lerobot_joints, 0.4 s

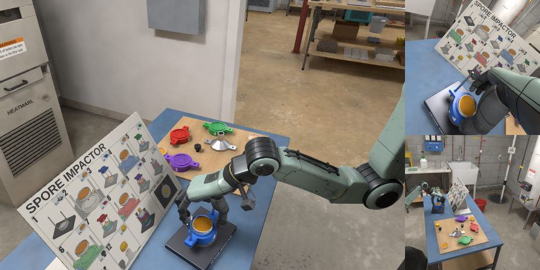R joints -71 0 118 -14 -83 20, 267 440 883, 0 0 -100, 67 74 0, 74, tips 19 10 149, 31 102 150, 8 105 150, -13 50 73. Torso joints 682. Base. Camera -191 699 1520, 72 -39 -57, -46 -89 3
{"j1.pos": -70.6, "j2.pos": -0.2, "j3.pos": 117.6, "j4.pos": -13.6, "j5.pos": -82.8, "j6.pos": 20.2, "grip.pos": 65, "thumb_x.pos": 19.2, "thumb_y.pos": 9.9, "thumb_z.pos": 148.8, "index_x.pos": 31.0, "index_y.pos": 101.7, "index_z.pos": 150.0, "middle_x.pos": 7.8, "middle_y.pos": 105.0, "middle_z.pos": 149.8, "ring_x.pos": -13.4, "ring_y.pos": 50.1, "ring_z.pos": 72.6, "t1.pos": 682.0, "forward.pos": 0.0, "left.pos": 0.0, "turn_left.pos": 0.0}

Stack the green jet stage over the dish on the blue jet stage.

{"j1.pos": -69.2, "j2.pos": 1.5, "j3.pos": 123.6, "j4.pos": -13.6, "j5.pos": -90.4, "j6.pos": 18.5, "grip.pos": 79, "thumb_x.pos": 19.2, "thumb_y.pos": 0.9, "thumb_z.pos": 148.8, "index_x.pos": 31.0, "index_y.pos": 110.1, "index_z.pos": 150.0, "middle_x.pos": 7.8, "middle_y.pos": 110.2, "middle_z.pos": 149.9, "ring_x.pos": -13.4, "ring_y.pos": 48.0, "ring_z.pos": 79.3, "t1.pos": 682.1, "forward.pos": -0.2, "left.pos": 0.0, "turn_left.pos": 0.0}
